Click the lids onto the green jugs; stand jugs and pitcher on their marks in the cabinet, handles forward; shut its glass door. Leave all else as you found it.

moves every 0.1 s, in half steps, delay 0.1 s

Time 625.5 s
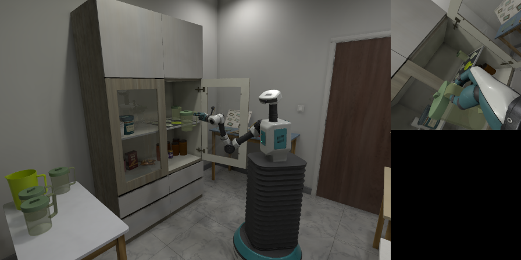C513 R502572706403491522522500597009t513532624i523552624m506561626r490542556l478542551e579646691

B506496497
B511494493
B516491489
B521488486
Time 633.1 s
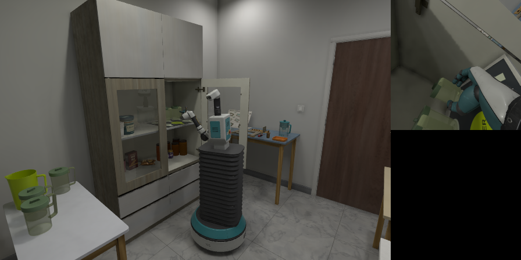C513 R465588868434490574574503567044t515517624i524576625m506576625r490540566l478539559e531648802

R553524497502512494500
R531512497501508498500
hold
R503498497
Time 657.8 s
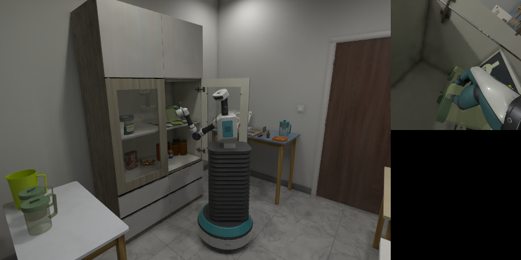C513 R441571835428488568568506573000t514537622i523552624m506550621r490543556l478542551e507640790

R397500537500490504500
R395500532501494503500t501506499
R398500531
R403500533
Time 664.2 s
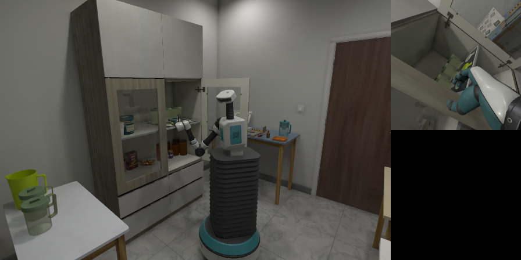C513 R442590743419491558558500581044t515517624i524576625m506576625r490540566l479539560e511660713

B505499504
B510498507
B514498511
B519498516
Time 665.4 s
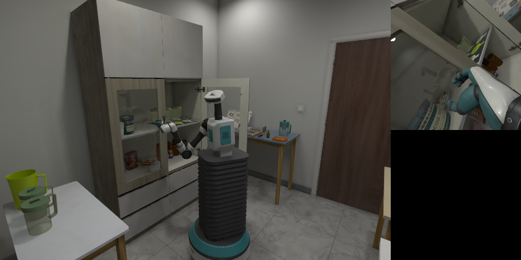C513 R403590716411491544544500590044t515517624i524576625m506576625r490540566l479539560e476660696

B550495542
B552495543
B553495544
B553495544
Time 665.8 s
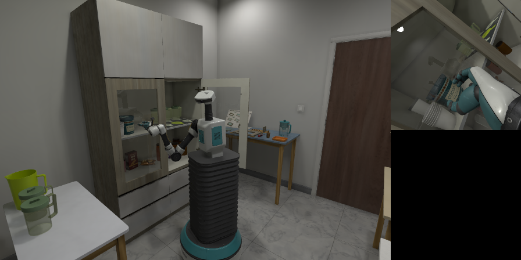C513 R377590693406491533533500594044t515517624i524576625m506576625r490540566l479539560e452660681

B554495546
B555495546
B554495545
B552495543
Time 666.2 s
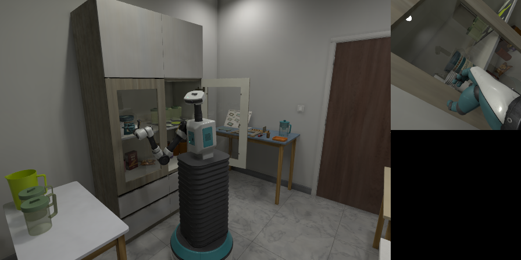C513 R352590663402491520520500598044t515517624i524576625m506576625r490540566l479539560e428660661

B551495542
B549495541
B548495540
B545496537
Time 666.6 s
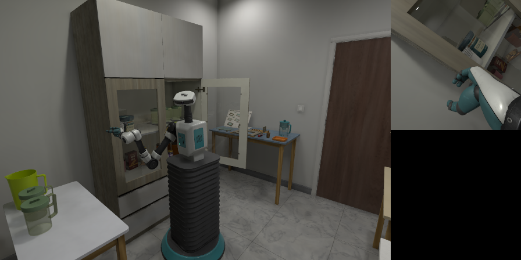C513 R332590632401491508508500600044t515517624i524576625m506576625r490540566l479539560e407660640

B542496535
B539496532
B535496530
B531497526
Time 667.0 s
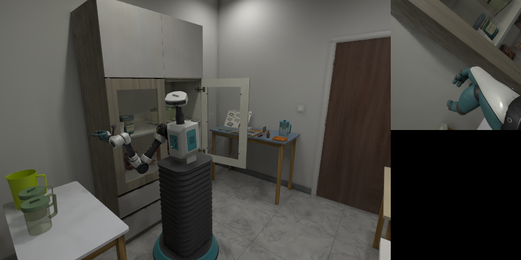C513 R318590605400491498498500600044t515517624i524576625m506576625r490540566l479539560e392660621

B527497523
B523497519
B518498515
B513498511
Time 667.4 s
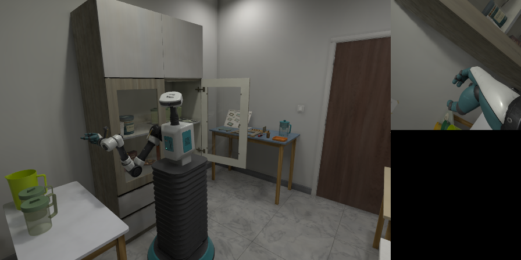C513 R310590586401491491491500600044t515517624i524576625m506576625r490540566l479539560e384660607

B509499507
hold
hold
hold
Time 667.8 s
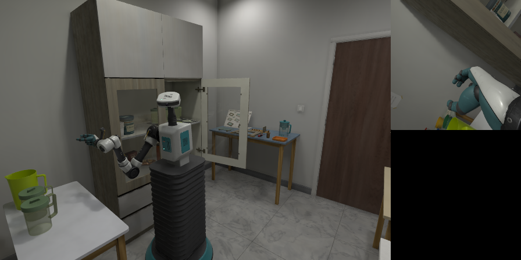C513 R308590579401491489488500599044t515517624i524576625m506576625r490540566l479539560e381660602

hold
hold
hold
hold
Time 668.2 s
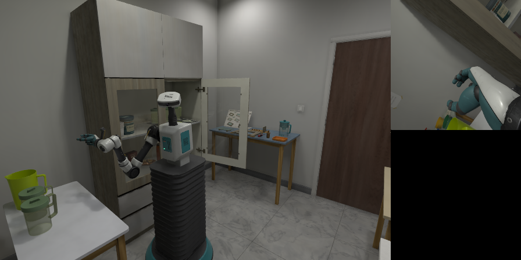C513 R308590580401491489488500599044t515517624i524576625m506576625r490540566l479539560e381660603

hold
hold
R501518498500492500500
R495544496500484500500
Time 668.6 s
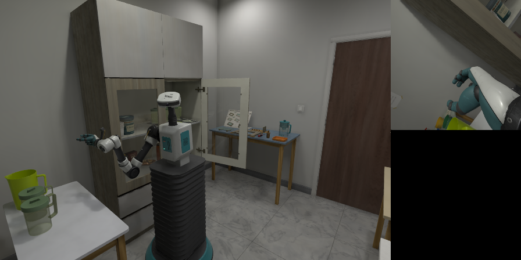C513 R308591579401491488488500599044t515517624i524576625m506576625r490540566l479539560e381660603

R490572498500476500500
R486590497500470500500
R485602494500464500500
R486606492500462500500
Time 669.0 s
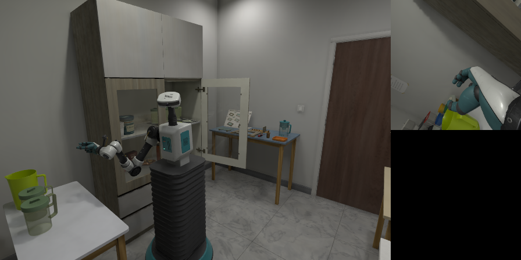C513 R305607578405491470470500595044t515517624i524576625m506576625r490540566l479539560e379664621

R484606492500462500500
R482606491500464500500
R479604487500464500500
R475600482501468498500
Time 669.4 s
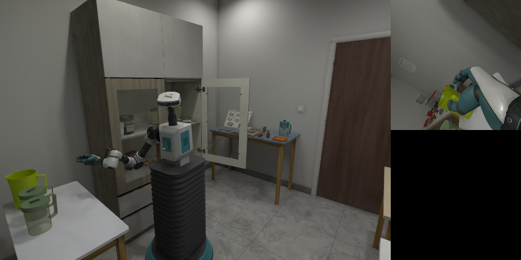C513 R302630575416491446446500584044t515517624i524576625m506576625r490540566l479539560e378662648

R463592468501474498500
R452582458500482500500
R445566448
R444554446
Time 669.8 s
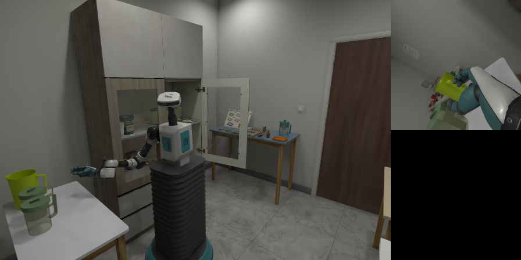C513 R293649568426491433433500574044t515517624i524576625m506576625r490540566l479539560e381663652

R456538455
R469524469
R487508484
R498498495
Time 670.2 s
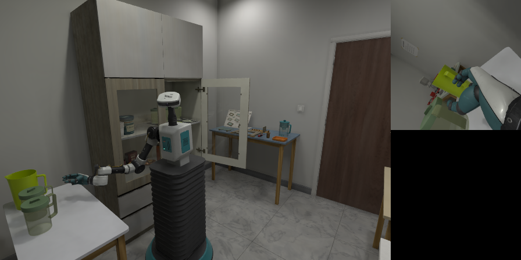C513 R284657560426491433433500574044t515517624i524576625m506576625r490540566l479539560e382667639

hold
hold
hold
hold
R501498481
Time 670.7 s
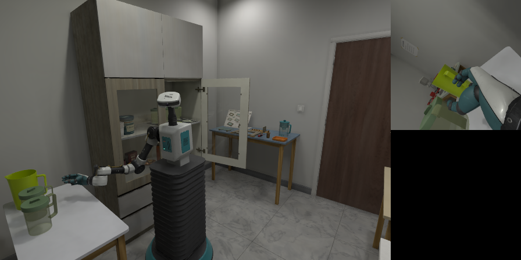C513 R284657560426491433433500574044t515517624i524576625m506576625r490540566l479539560e382667637

R498502461500498500500
R495506442
R490508434500498500500
R482506437
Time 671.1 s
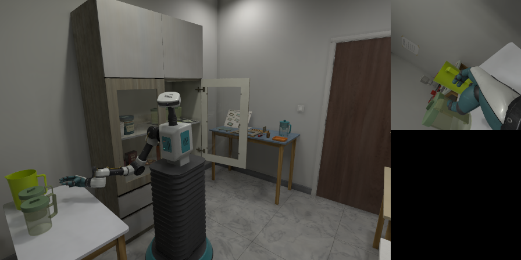C513 R283658553427491433432500574044t515517624i524576625m506576625r490540566l479539560e383668630

R476502447
R469500458
R467498463
R471496469
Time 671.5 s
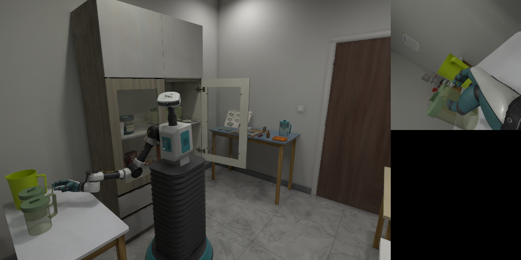C513 R278660541427491432432500573044t515517624i524576625m506576625r490540566l479539560e382665615

R479496477
R488496487
R497496497
hold
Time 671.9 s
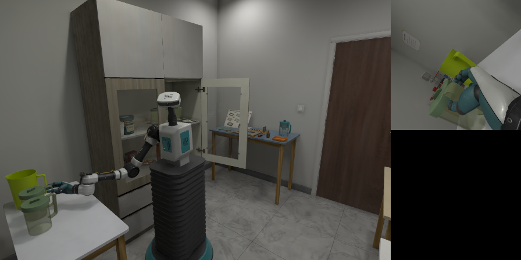C513 R273660536427491432432500573044t515517624i524576625m506576625r490540566l479539560e379661608

Rt500505500i500495500m500495500
hold
Ri500495500m500495500
Rt500504500i500495500m500495500
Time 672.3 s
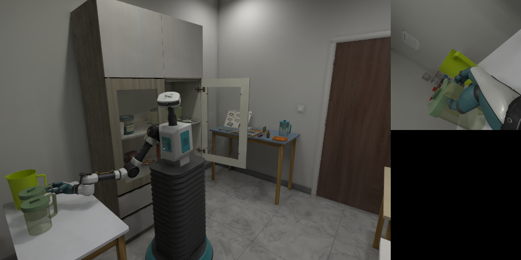C513 R273660536427491432432500573036t515521624i524572625m506572625r490540566l479539560e379661608

Ri500495500m500495500
Rt500504500i500495500m500495500
Rt500504500i500495500m500495500
Rt500504500i500495500m500495500
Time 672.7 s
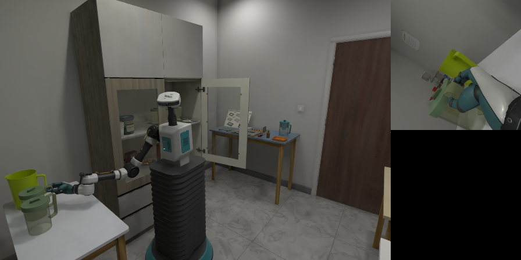C513 R273660536427491432432500573026t515525624i524566626m506566625r490540566l479539560e379661608

Rt500504500i500494500m500495500
Rt500504500i500494500m500495500
Rt500504500i500494500m500495500
Rt500504500i500494500m500495500
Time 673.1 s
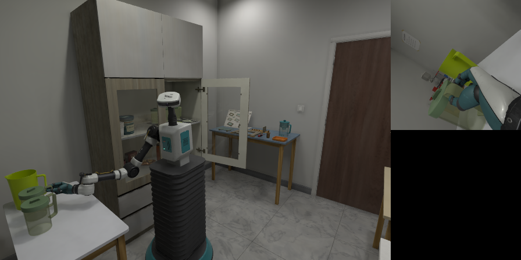C513 R273660536427491432432500573015t515530624i524559626m506560626r490540566l479539560e379661608

Rt500499500i500494500m500500499
Rt500501500m500498499
Rt500508498i499497498m500495498r500500499l500500499
Rt501516496i498495497m500492497r500500497l501500497
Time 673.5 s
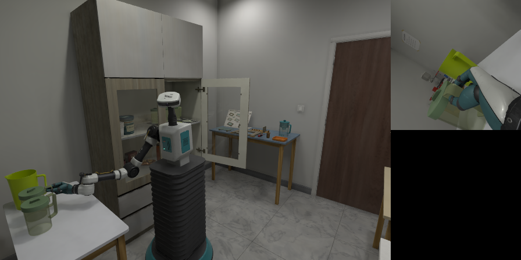C513 R273660536427491432432500573012t515529625i524554626m506559625r490540566l479539560e379661608

Rt502520494i498494497m500491496
Rt502519494i499494498r500500497l501501497
Rr500500497l501501497
Ri499495498
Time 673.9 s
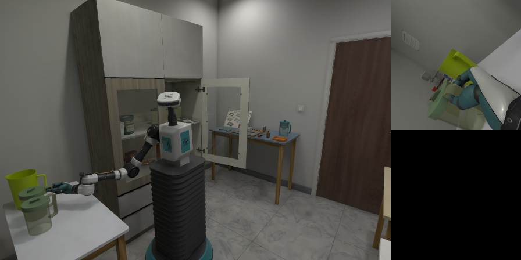C513 R273660536427491432432500573010t515531625i523552625m507559626r490540562l479539556e379661608

Rr500500497l500500498
R502492501
R502476501r500501497l500500498
R506454502
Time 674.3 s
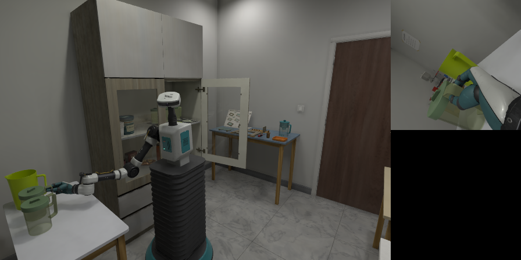C513 R273660536427491432432500573009t515531625i523551624m507559626r490540559l479540553e379661608

R515430512
R525414523r500501499l500501499
R537406532
R544408535
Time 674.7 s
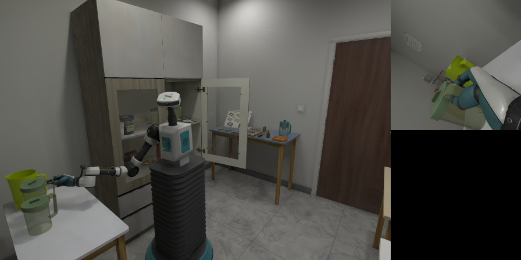C513 R276646539427492432432500574009t514531624i523551624m507560626r490541557l479540552e377662613

R548408532r499501499l500501499
R547408527499504502500
R548404519499506502500
R551404512499508502500
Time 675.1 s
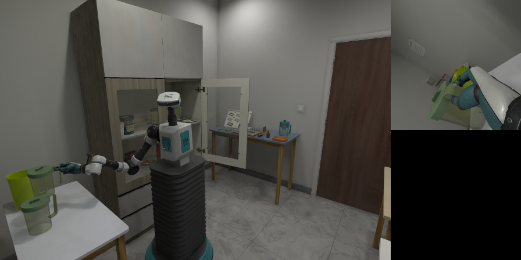C513 R285628545426492434433500575009t514531624i523551624m507560626r490542556l478542551e375662622

R551402507499508502500
R552402505499510502500
R552402505499510502500
R552402505499510502500
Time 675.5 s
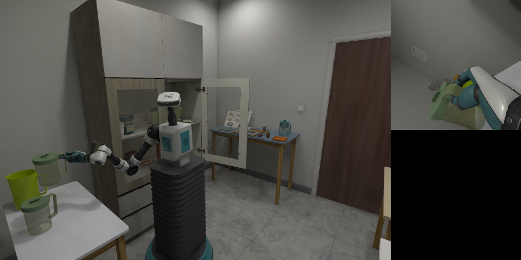C513 R295608547422492438438500579009t514531624i523551624m507560626r490542556l478542551e375661617

R550402505499508502500
R550404505499508502500
R549408506500508500500
R545416505498508499500
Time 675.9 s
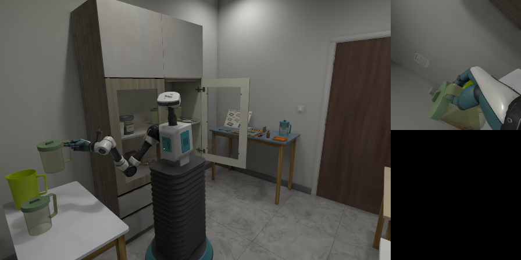C513 R305589548418492443443500582009t514531624i523551624m507560626r490542556l478542551e376657605

R535434505497508501500
R525456503
R514478503
R506490500
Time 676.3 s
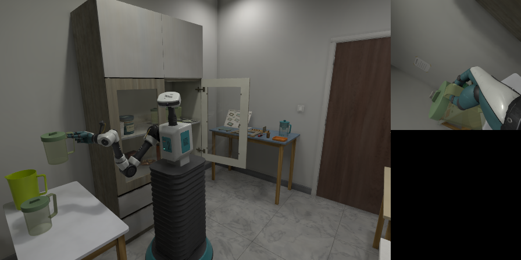C513 R311578549416492447446500584009t514531624i523551624m507560626r490542556l478542551e379653592

hold
hold
hold
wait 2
R504496500
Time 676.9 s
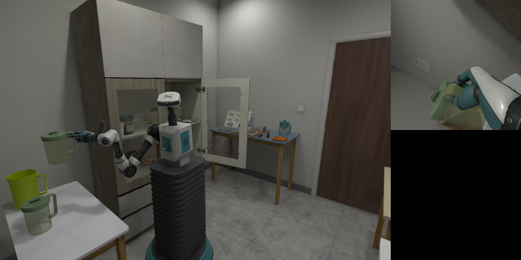C513 R311578549416491447446500584009t514531624i523551624m507560626r490542556l478542551e379653591

hold
hold
B499500499
B494502495
B487504490
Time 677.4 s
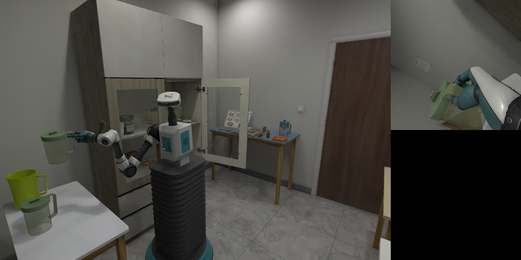C513 R311578549416491447446500584009t514531624i523551624m507560626r490542556l478542551e379653591

B480507484
B474509479
B468511473
B462513469
